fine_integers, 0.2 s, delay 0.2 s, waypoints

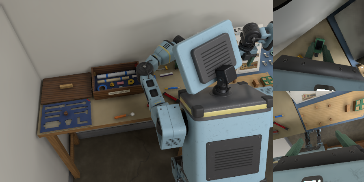R 322 -174 272, 0 0 -100, 0 -100 0, 110. L 616 37 23, 10 -9 -99, -72 -70 -1, 28. Base. Camera -473 448 1183, 62 -7 -79, -14 -99 -3
32187,-17380,27217,-31413,17,-10,11000,61636,3712,2317,28449,-11998,2009,2755,0,0,0

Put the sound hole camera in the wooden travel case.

32192,-17381,27219,-31415,21,-14,11000,61646,3735,2427,28379,-11950,1995,2270,22,-10,3
